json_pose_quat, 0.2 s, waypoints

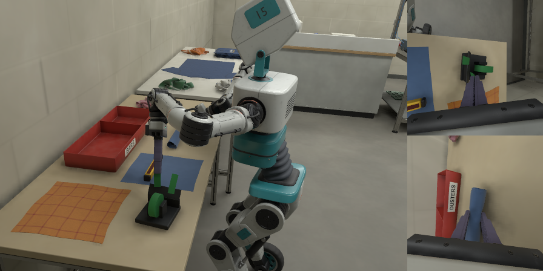R 495 -143 32, 79 22 -58, -55 -16 -82, 31. L 280 461 146, -22 42 -88, -33 82 47, 2. Base. Camera -272 1360 770, 36 -84 -42, -91 -41 5
{"right": {"position": [0.495, -0.143, 0.032], "rotation": [0.367, -0.708, 0.536, -0.279], "gripper": 0.031}, "left": {"position": [0.280, 0.461, 0.146], "rotation": [0.068, 0.192, -0.951, -0.233], "gripper": 0.002}, "base": [0.000, 0.000, 0.000]}

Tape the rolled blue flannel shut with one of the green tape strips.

{"right": {"position": [0.495, -0.143, 0.033], "rotation": [0.368, -0.707, 0.536, -0.279], "gripper": 0.025}, "left": {"position": [0.283, 0.460, 0.158], "rotation": [0.082, 0.202, -0.953, -0.210], "gripper": 0.003}}
